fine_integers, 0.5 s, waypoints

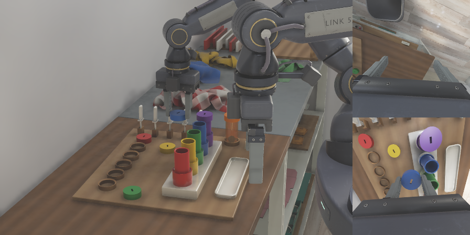R 533 -235 163, 0 0 -100, -95 30 0, 46. L 361 381 325, 0 0 -100, 0 100 0, 110. Base. Camera 415 1267 758, 8 -92 -37, -100 -7 -2
53269,-23531,16300,-18556,25300,-19,4592,36073,38070,32495,1,-31392,21,11000,0,0,0

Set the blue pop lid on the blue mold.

48273,-23714,16536,-22821,21521,-40,4103,36066,38081,32496,1,-31405,15,11000,9,20,6
